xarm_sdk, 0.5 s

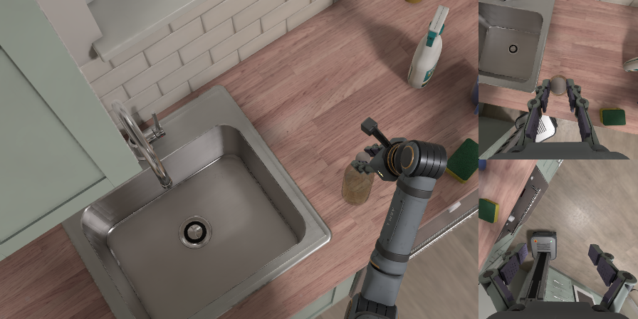R 642 -217 1205, 0 0 -100, 0 -100 0, 106. L 509 337 1157, 21 45 -87, 90 -43 0, 30. Camera -28 311 2549, 31 19 -93, 32 -94 -8
right.set_servo_cartesian([641.7, -216.6, 1205.5, 179.9, 0.1, 0.0])
right.set_gripper_position(849)
left.set_servo_cartesian([509.0, 337.0, 1156.7, -179.9, -30.0, 64.4])
left.set_gripper_position(241)

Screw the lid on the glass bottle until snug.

right.set_servo_cartesian([641.3, -217.0, 1205.6, 179.9, 0.1, 0.0])
left.set_servo_cartesian([506.3, 340.0, 1151.6, -180.3, -29.9, 31.1])
left.set_gripper_position(0)
